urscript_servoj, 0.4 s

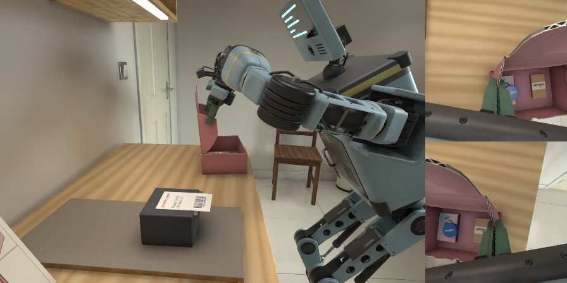R joints 135 42 -82 101 91 -86 38, 568 -171 1048, 35 17 -92, 39 -92 -3, 2. L joints 132 27 -77 101 84 -93 61, 548 78 1049, 37 -11 -92, -21 -98 3, 2. Torso joints 354. Base. Camera 503 926 1228, 4 -96 -29, -100 -4 1
servoj([2.3559, 0.7371, -1.4345, 1.7700, 1.5888, -1.4954, 0.6639]) # right
rq_move(251) # right
servoj([2.3065, 0.4791, -1.3516, 1.7589, 1.4730, -1.6306, 1.0651]) # left
rq_move(250) # left
set_torso([0.354])
set_base([0.000, 0.000, 0.0000])

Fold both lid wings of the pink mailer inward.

servoj([2.4005, 0.6650, -1.4945, 1.7794, 1.5310, -1.5623, 1.0183]) # right
rq_move(255) # right
servoj([2.3375, 0.3787, -1.3952, 1.7072, 1.4418, -1.7335, 1.3798]) # left
rq_move(254) # left
set_base([0.000, 0.000, -0.0001])
